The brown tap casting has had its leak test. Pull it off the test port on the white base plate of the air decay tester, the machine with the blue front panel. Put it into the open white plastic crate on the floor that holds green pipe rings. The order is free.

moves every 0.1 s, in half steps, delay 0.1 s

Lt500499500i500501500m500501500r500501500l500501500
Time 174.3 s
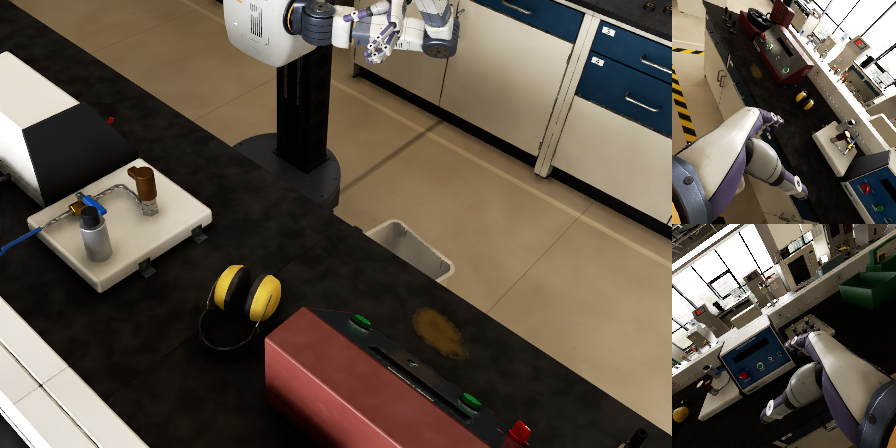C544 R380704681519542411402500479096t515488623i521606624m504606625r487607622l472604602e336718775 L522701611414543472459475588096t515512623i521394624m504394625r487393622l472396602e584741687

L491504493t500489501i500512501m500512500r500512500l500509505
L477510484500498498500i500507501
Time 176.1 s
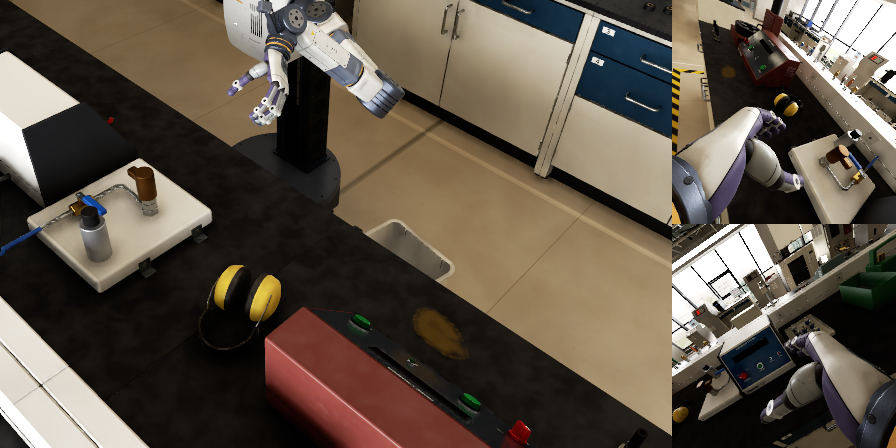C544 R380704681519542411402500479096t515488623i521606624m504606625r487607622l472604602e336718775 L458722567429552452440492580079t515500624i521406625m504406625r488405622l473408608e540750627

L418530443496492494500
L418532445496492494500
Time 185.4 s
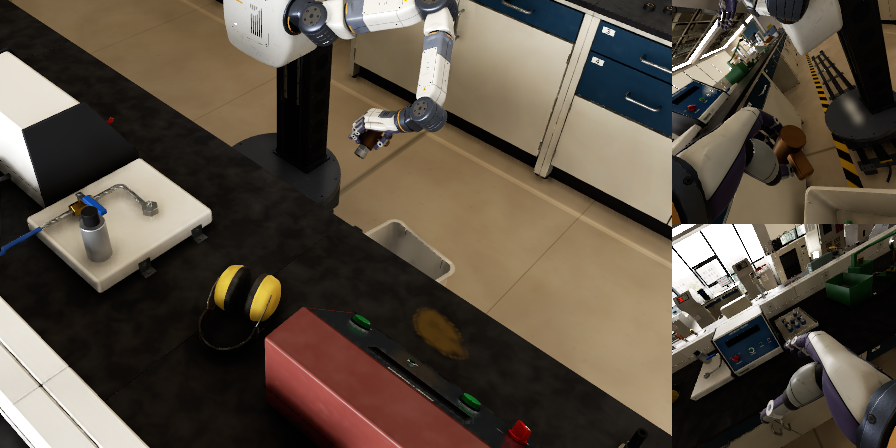C544 R395703696518552416402503481096t515488623i521606624m504606625r487607622l472604602e343702778 L540790631479596517582527449033t511479624i522432625m504429626r487433622l472412610e576713676

L546536525495536488500
L544534523495536490500
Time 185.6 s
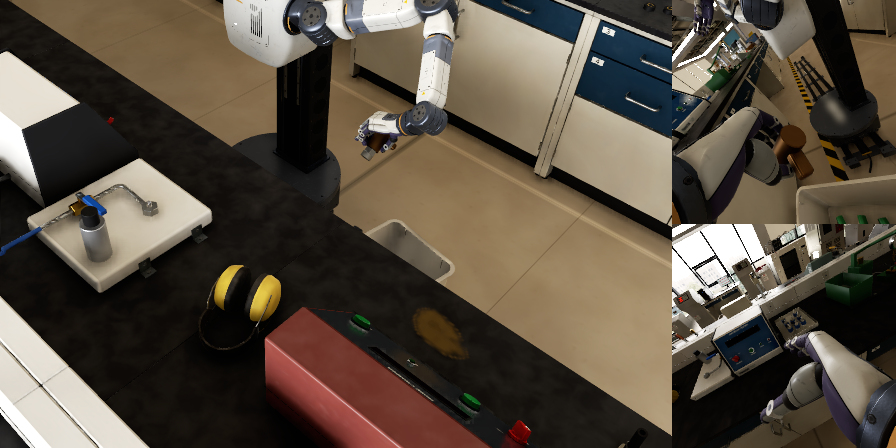C544 R395703696518552416402503481096t515488623i521606624m504606625r487607622l472604602e343702778 L544794634483597518576524440033t511479624i522432625m504429626r487433622l472412610e575713676

L542534523495534490500
L542536521495534490500
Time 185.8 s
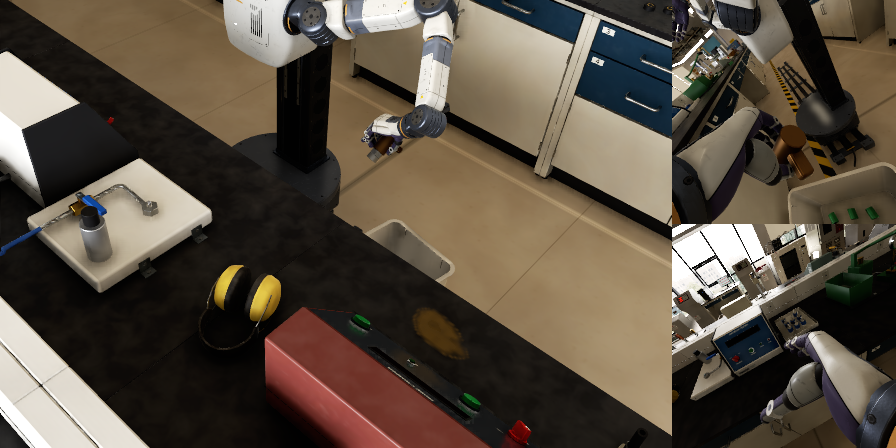C544 R395703696518552416402503481096t515488623i521606624m504606625r487607622l472604602e343702778 L550799637491598518566520428033t511479624i522432625m504429626r486433622l472412610e575714674

L541534519493536490500
L539532517493536490500e502506496
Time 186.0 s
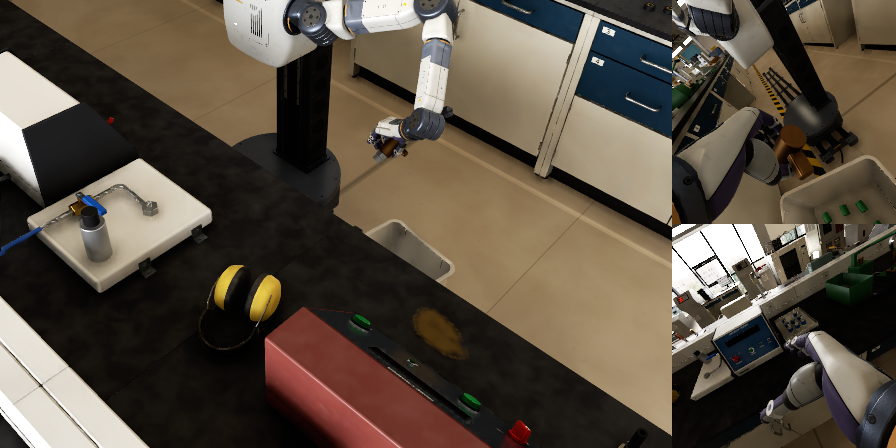C544 R395703696518552416402503481096t515488623i521606624m504606625r487607622l472604602e343702778 L554802639495598517560517422033t511479624i522432625m504429626r486433622l472412610e575714674

L539530515495536492500
L537530513495534492500
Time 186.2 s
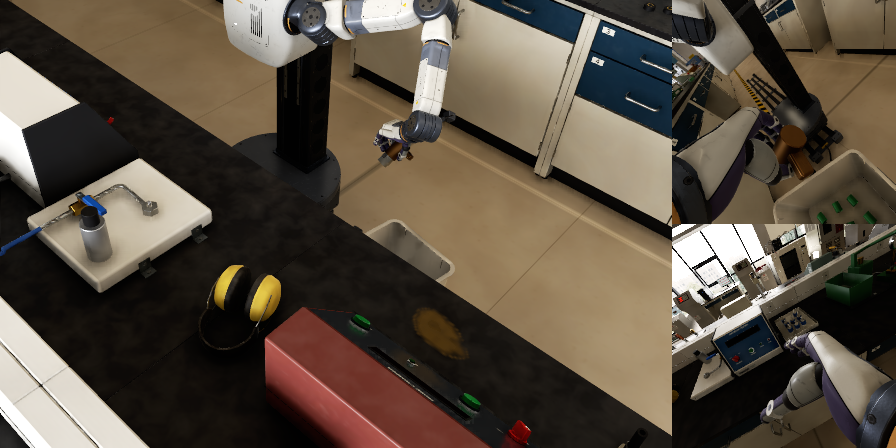C544 R395703696518552416402503481096t515488623i521606624m504606625r487607622l472604602e342702778 L559806641502599515546512412033t511479624i522432625m504429626r486433622l472412610e575714673

L537530513495534492500
L535528512495536492500
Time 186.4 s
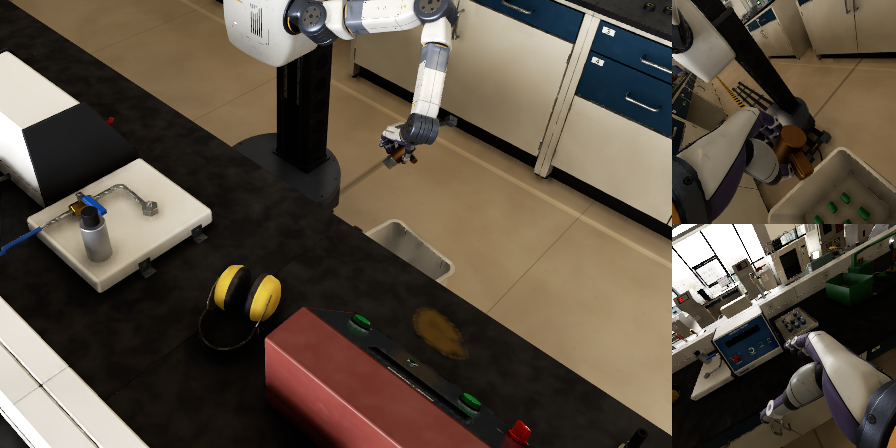C544 R395703696518552416402503481096t515488623i521606624m504606625r487607622l472604602e342702778 L564810642506599512535510407033t511479624i522432625m504429626r486433622l472412610e575714672

L533526510495534492500
L533526508494534494500
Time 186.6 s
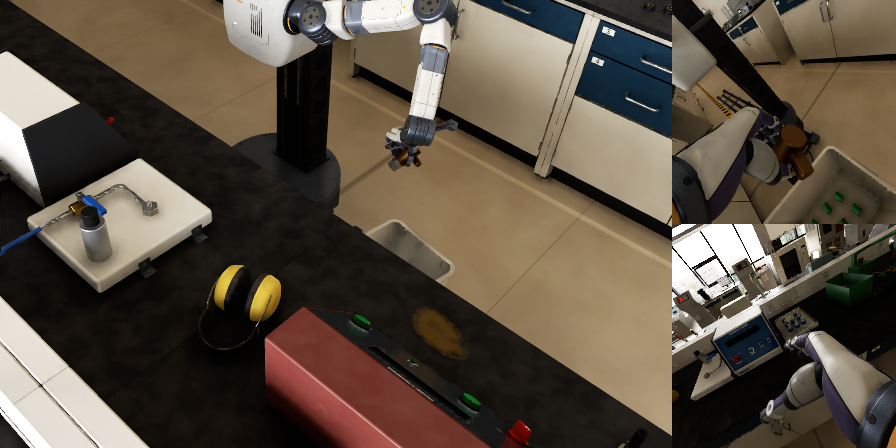C544 R395703696518552416402503481096t515488623i521606624m504606625r487607622l472604602e342702778 L567812643509599510525508404033t511479624i522432625m504429626r486433622l472412610e574714672

L532524506494534494500
L528520502496532494500
